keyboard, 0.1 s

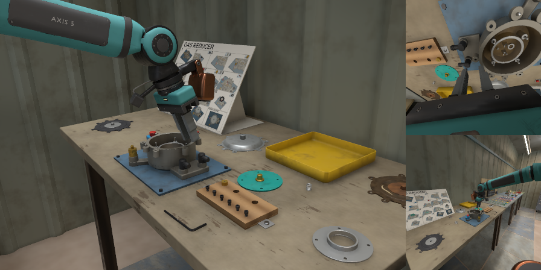R -44 285 798, 29 95 4, -59 15 79, 25. Base. Camera 383, -2 34 94, 100 5 0

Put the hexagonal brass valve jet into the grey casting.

> d14 f9 s17 i2 e5 l2
